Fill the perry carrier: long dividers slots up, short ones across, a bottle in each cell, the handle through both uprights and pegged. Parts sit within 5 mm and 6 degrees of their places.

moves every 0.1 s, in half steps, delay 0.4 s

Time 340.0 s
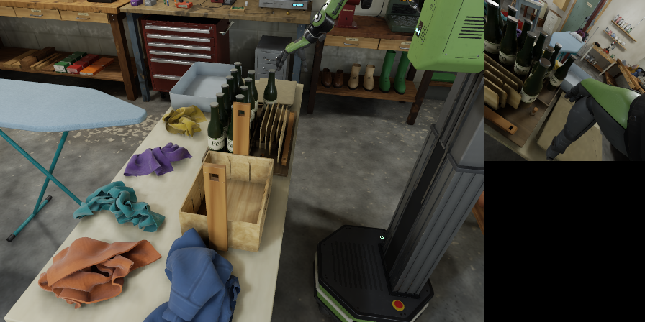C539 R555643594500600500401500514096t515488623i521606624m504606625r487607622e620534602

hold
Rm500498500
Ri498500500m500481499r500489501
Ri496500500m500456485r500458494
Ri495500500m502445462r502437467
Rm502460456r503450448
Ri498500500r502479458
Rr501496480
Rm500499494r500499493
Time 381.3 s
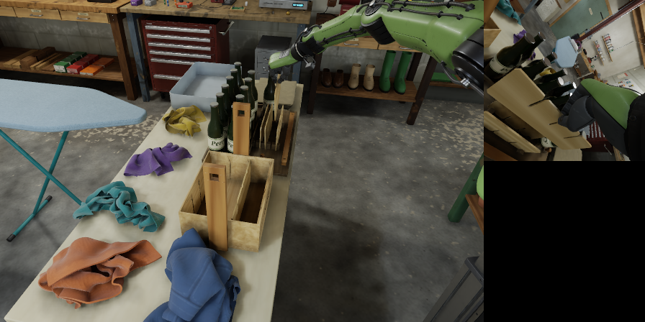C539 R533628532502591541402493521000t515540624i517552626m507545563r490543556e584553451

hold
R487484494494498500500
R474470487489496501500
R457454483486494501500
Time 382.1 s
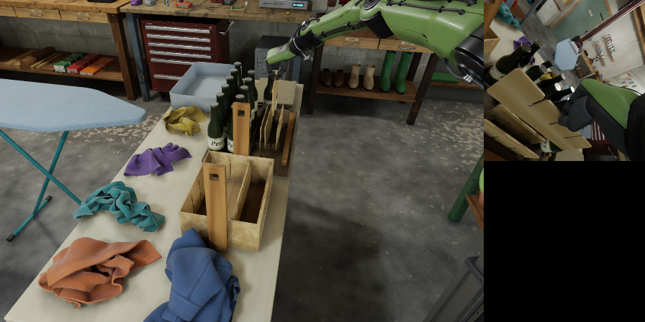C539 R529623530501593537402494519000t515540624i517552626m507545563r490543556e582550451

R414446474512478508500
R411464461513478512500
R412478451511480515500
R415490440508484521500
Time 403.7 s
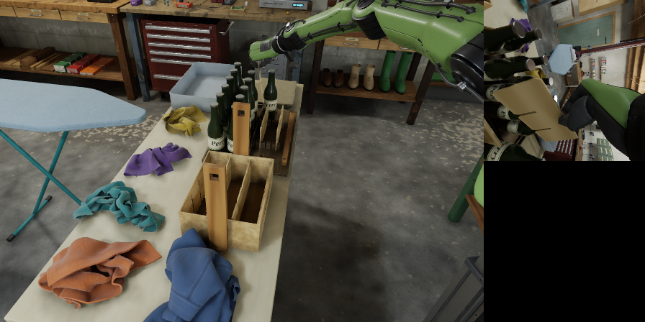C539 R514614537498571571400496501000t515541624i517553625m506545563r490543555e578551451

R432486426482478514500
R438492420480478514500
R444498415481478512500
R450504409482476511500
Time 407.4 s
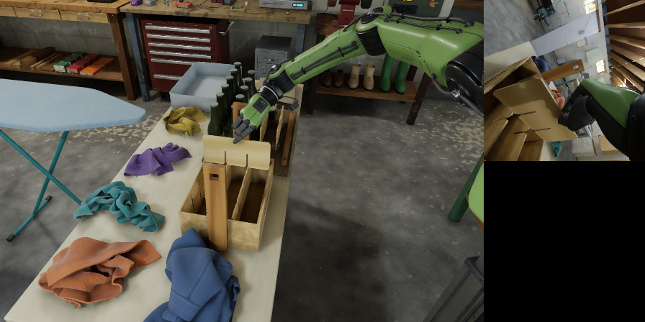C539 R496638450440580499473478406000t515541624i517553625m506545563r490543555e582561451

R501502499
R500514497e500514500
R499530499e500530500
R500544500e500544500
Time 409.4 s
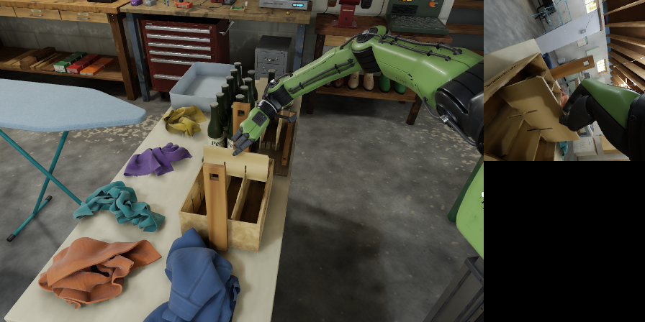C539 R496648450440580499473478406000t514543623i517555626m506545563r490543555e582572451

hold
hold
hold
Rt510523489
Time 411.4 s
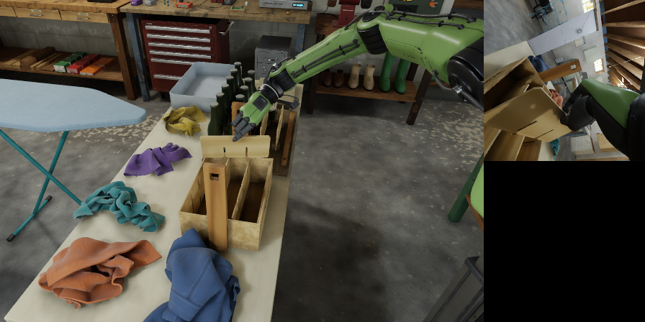C539 R496636450439580499471476407000t512543623i517554626m506545563r490543555e582560451

R499506499486512504500
R500508500485512502500
R500508497485512502500
R500508497487510502500
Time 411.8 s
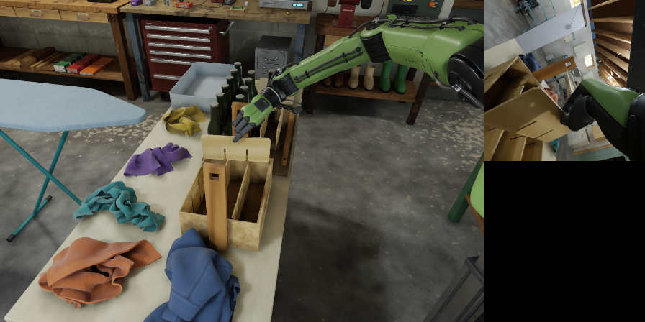C539 R496637451438578495464466413000t512543623i517554626m506545563r490543555e586566450

R500506497490508502500
hold
R500502497497504500500
R499500499497502500500
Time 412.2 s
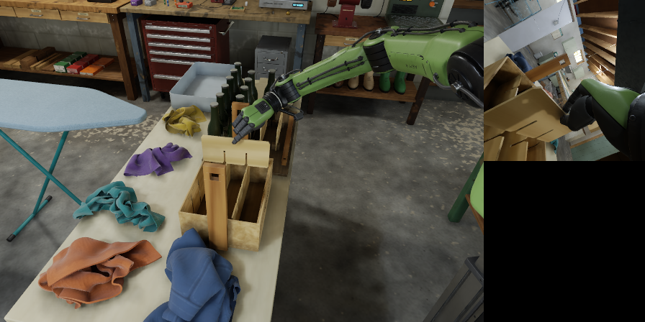C539 R496639450436576492458456421000t512543623i517554626m506545563r490543555e588571449

Rt513524488
R500500500
hold
hold
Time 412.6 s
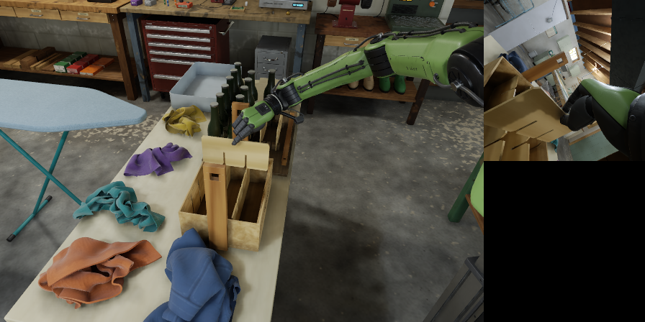C539 R496640450435576491455453424000t512543623i517554626m506545563r490543555e589574449

R500496500
R501492501503498500500
R500490503503496500500
R500494500503496500500
hold
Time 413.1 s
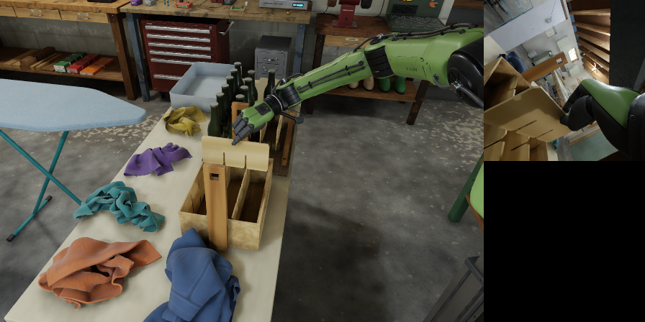C539 R496640450435576491455452424000t512543623i517554626m506545563r490543555e589575448

hold
R500498500t514524487
hold
hold
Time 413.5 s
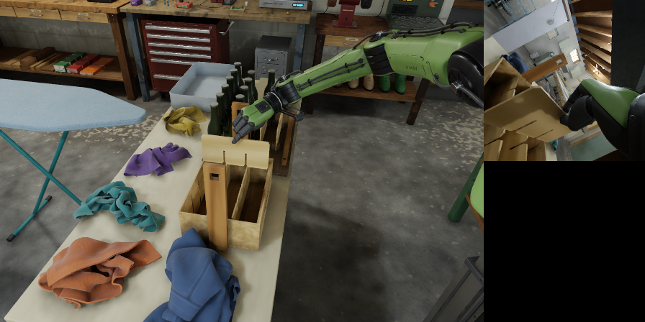C539 R496639450436576491457454422000t512543623i517554626m506545563r490543555e589573449

hold
hold
hold
hold
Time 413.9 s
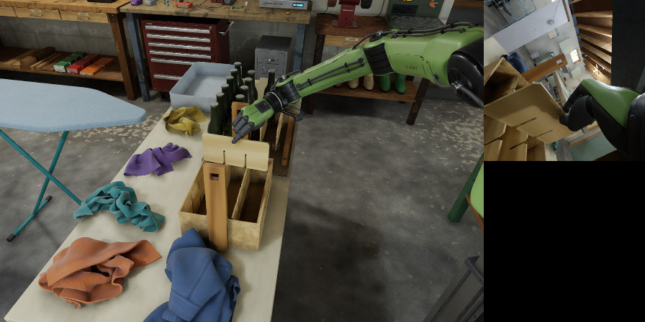C539 R496638450436576491457454422000t514543623i517554626m506545563r490543555e589573449

hold
hold
Rt510524488
hold
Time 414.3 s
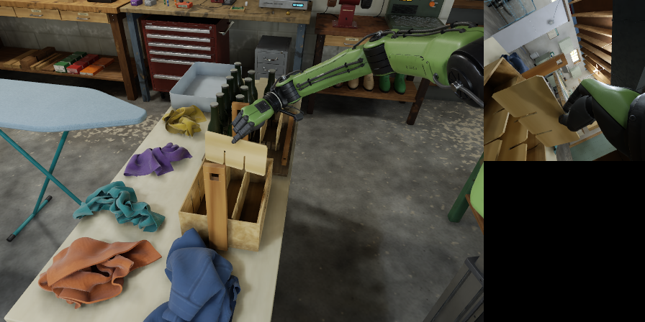C539 R496638450436576491457454422000t515543623i517554626m506545563r490543555e589573449

hold
hold
hold
R500496500503498500500
R501490501504496501500
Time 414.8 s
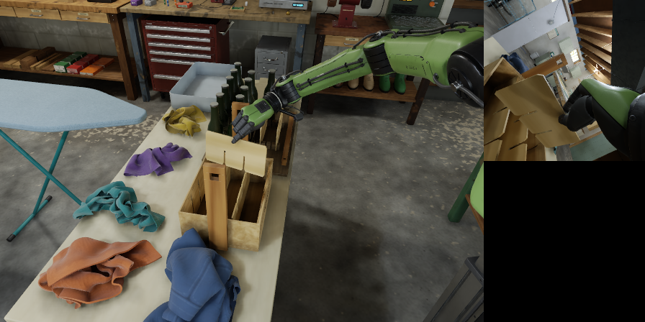C539 R496638450436576491457454422000t516543623i517554626m506545563r490543555e589573449

R501480501507490501500
R500474503510486498500
R499472504510484498500
R499474501510484498500
R499474501511484499500
R500472500511484499500
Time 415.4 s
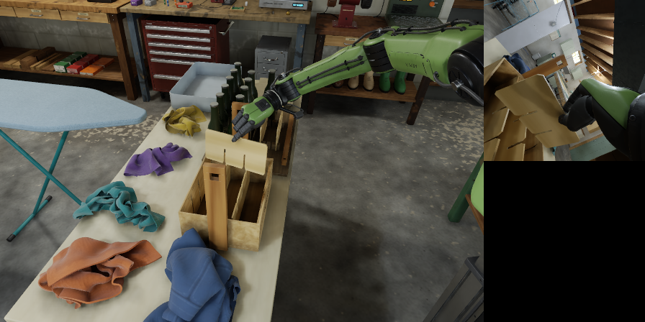C539 R496636451436576491460456420000t516543623i517554626m506545563r490543555e588571449

R501472499510484498500
R498474496510484498500
R498478496508488500500
R498484496506490500500
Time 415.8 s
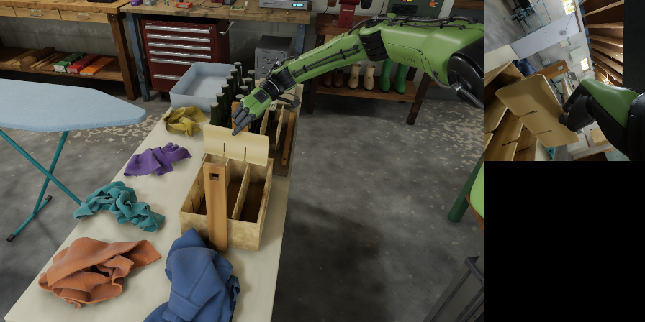C539 R496631451438577489469463412000t516543623i517554626m506545563r490543555e584564451

R500490497503492500500
R501494499501494499500
R500494500
Rt509524488
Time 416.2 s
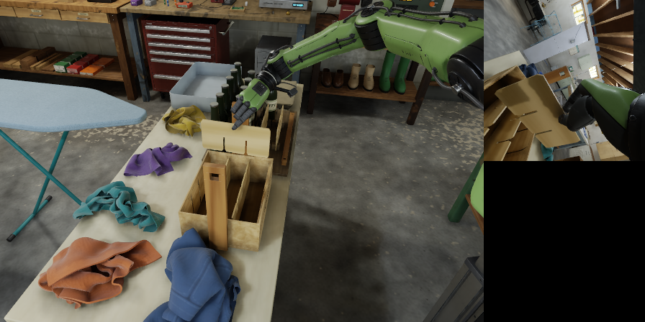C539 R495626451439579488479469407000t516543623i517554626m506545563r490543555e580557451

R501498499501500501500
R501498499
hold
hold
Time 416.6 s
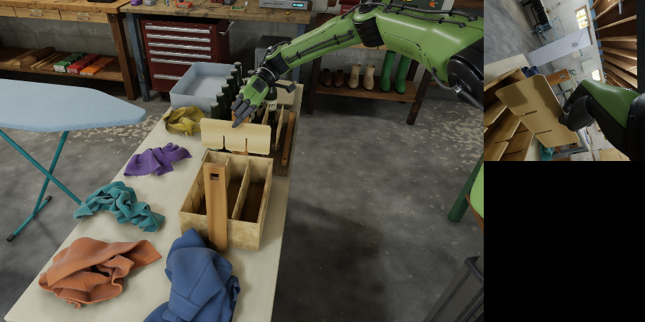C539 R495624451440579486483471406000t516543623i517554626m506545563r490543555e579556451

hold
R499510499e497510500
R499524499e497526500
R500540500e500540500
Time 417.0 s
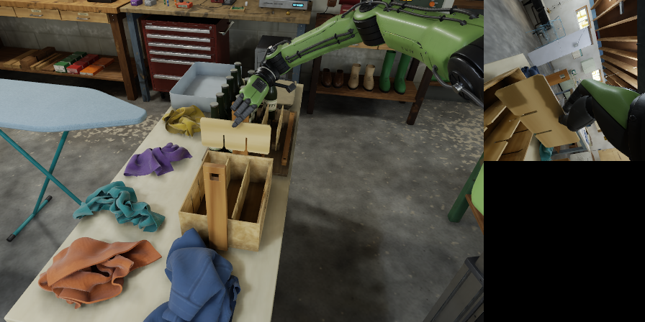C539 R496624451440579487483471406000t515543623i517554626m506545563r490543555e579555451

R499552501e501546501
R499556501e503548500
R500552500e500548500
R500546500e500544500
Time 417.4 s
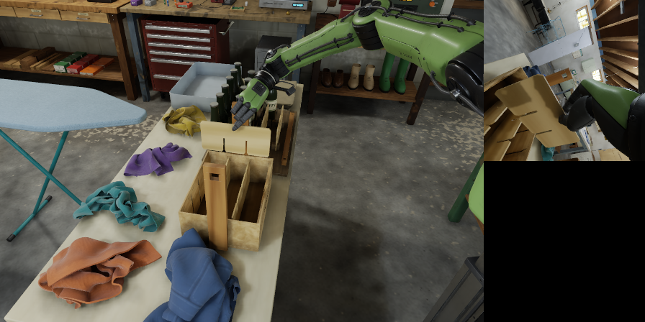C539 R496628450440579487483471406000t515543623i517554626m506545563r490543555e579557451

R497536500e497540500
R497518500t508524489e496526499
hold
hold
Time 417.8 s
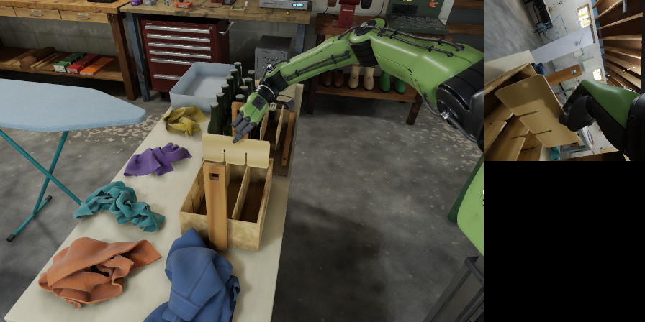C539 R496639451440579487483472406000t515543623i517554626m506545563r490543555e579568451

hold
hold
hold
R500508500e500508500
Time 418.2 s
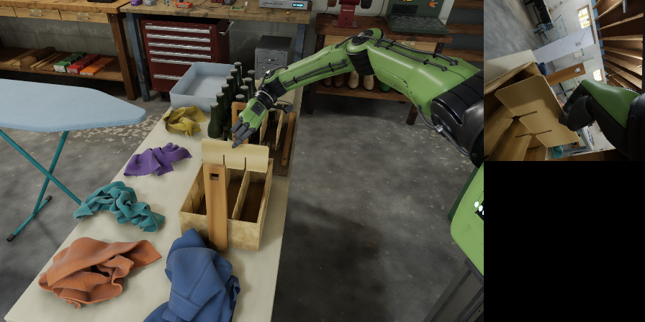C539 R495642451440579487483471406000t515543623i517554626m506545563r490543555e579574451

R501522499e500522500
R501536499e500534500
R500542500e500540500
R499538501e497540500
R497524500e497526500
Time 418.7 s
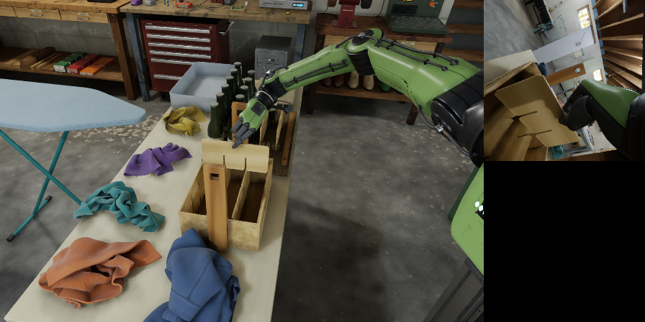C539 R495643451440579487483471406000t515543623i517554626m506545563r490543555e579574451

R499508499
hold
hold
hold
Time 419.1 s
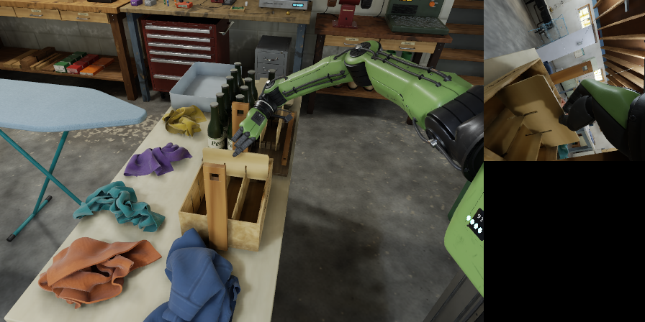C539 R496651451440579487483471406000t515543623i517554626m506545563r490543555e579582451

hold
R501504499
R501516499e499516499
R501534499499498499500e500532500
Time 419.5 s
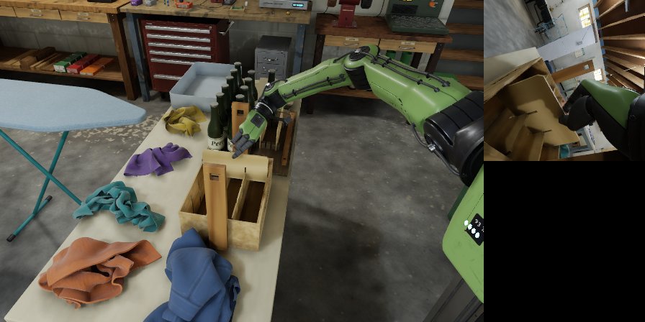C539 R495652451440579487483471406000t515543623i517554626m506545563r490543555e579583451

R500548500e500546500
R499554501e501548501
R500554500e503548500
R499548499e500546500
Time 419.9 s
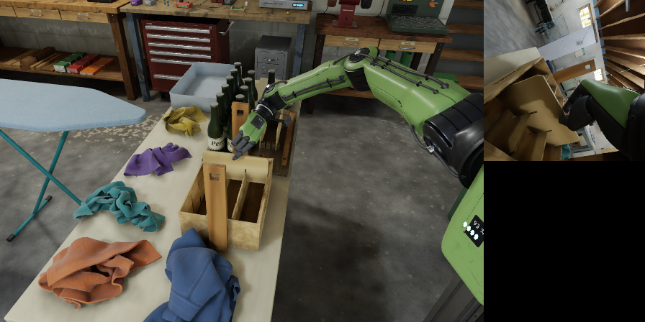C539 R496655450440579487483471406000t515543623i517554626m506545563r490543555e579584451

R497534500e497542500
R497516500
hold
hold
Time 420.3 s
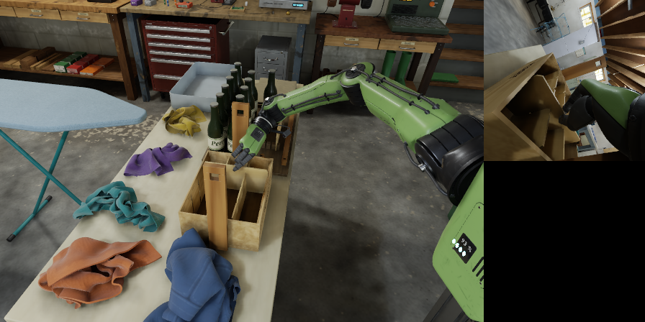C539 R496666450440579487483472406000t515543623i517554626m506545563r490543555e579595451

hold
hold
Rt506520491i503477489
Rt503508497i501491497
